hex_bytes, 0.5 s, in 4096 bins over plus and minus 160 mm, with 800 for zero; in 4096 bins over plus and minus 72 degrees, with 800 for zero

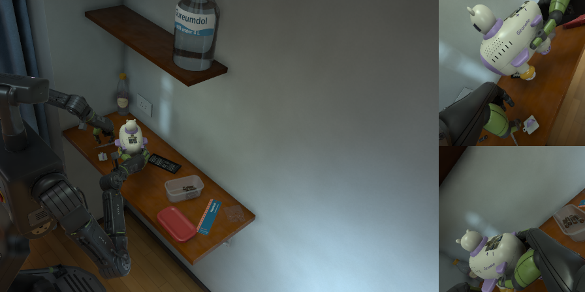R -209 1094 1277, -29 13 95, 96 3 29, 73, tips 15 3 125, 21 92 126, 3 90 125, -12 85 121, -28 104 102. L -347 1151 1379, -3 100 9, -96 -1 -29, 16, tips 15 -25 125, 15 -68 125, 7 -43 74, -10 -40 66, -21 -39 59. Base. Camera 1271, 9 62 78, 99 -14 0

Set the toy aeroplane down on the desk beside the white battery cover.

7FE8097F380080080064280080080080080080080080080080080080080080080080B7F87FD800800800D5D8008008008008008008008008008008008008008008007E492E800
